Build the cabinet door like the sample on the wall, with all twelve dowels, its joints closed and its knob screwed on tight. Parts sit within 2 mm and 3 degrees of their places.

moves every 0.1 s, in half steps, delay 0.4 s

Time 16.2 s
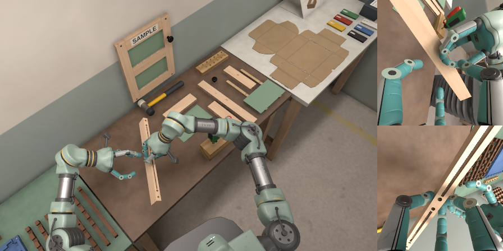C558 R450763378452587489416451477012t500478646i506509641m494509641e546733382 L433755365583553517552415511078t500547647i541476647m460476646e390741288

R488614546526450452500 L492496461e488504473
R490602542520454455500
R495576533513464464500
R497552523509474475500
R500528512506484485500
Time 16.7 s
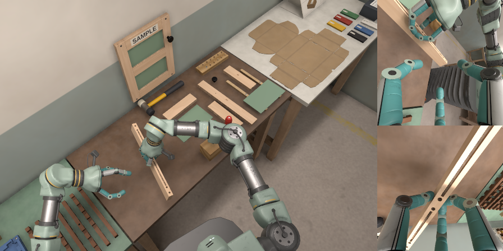C558 R447784386482598495417482447012t500478646i506509641m494509641e528731377 L428755350583553517551415511078t500547647i541476647m460476646e382744273

hold
hold
hold
hold
hold
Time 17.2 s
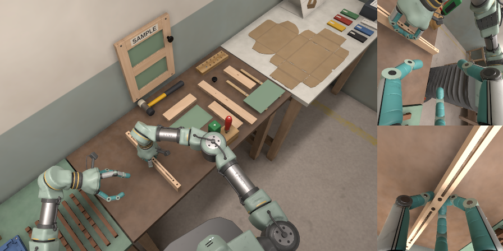C558 R446796391500600500427500432012t500479646i506509641m494509641e514732371 L428755349583553517551415511078t500547647i541476647m460476646e382744272

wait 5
R506496499 L506496499
R508496499
hold
hold
hold
hold
R504508497502500498500
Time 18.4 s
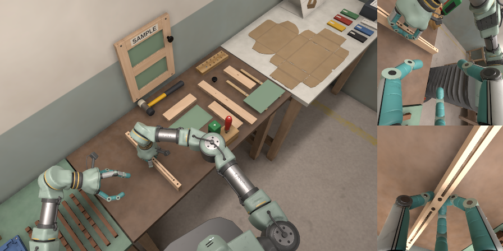C558 R447796391500600500427500432012t500479646i506509641m494509641e515732371 L428755350583553517551415511078t500547647i541476647m460476646e382744272

R504522497504500497500
R503528495
R504526497504500497500
R504520497
R504514499t500518492i489490492m511490492
R504508497t500506498i496496498m504496498
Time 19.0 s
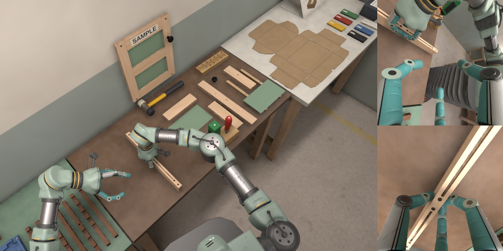C558 R447799391501600501427502432012t500479646i506509641m494509641e514733370 L428755350583553517551415511078t500547647i541476647m460476646e382744272

Rt500499500i501500500m499500500
R504500497t500498500i502501500m498501500
Rt500497500i503502500m497502500
Rt500497499i503502500m497502500 L504498499
Rt500492500i514505503m486505503
